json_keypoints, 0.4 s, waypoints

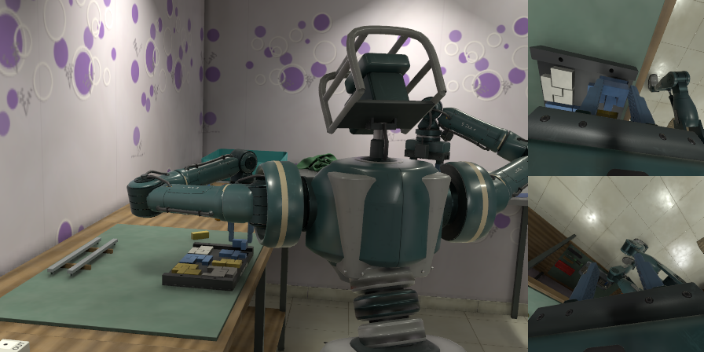R 341 -271 221, -1 0 -100, -78 -62 0, 57. L 400 226 67, 0 0 -100, -35 -94 0, 40. Base. Camera -1118 485 499, 96 -20 -17, -20 -98 3
{"right": {"points": [342.2, -271.1, 340.9, 371.6, -246.9, 220.7, 311.3, -295.2, 221.1]}, "left": {"points": [399.3, 226.2, 187.0, 388.9, 198.0, 67.0, 410.1, 254.3, 67.0]}, "base": [0.0, 0.0, 0.000]}

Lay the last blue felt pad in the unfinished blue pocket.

{"right": {"points": [342.1, -271.2, 340.8, 371.6, -246.9, 220.7, 311.2, -295.2, 221.0]}, "left": {"points": [399.4, 226.5, 183.2, 389.0, 198.6, 63.4, 408.7, 252.9, 63.0]}, "base": [0.1, 0.0, 0.000]}
